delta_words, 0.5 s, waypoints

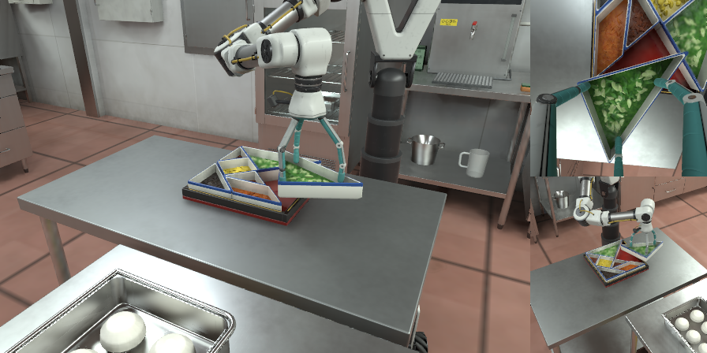R 92 420 887, 0 100 0, 77 0 64, 146, tips 0 -69 202, 72 41 200, -74 43 199. Base. Camera 531, 0 44 90, 100 1 0

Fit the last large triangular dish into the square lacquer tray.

R left 13 up 1 away 39 cw 33 open 29t500464490i515526490m493522493 B500500500
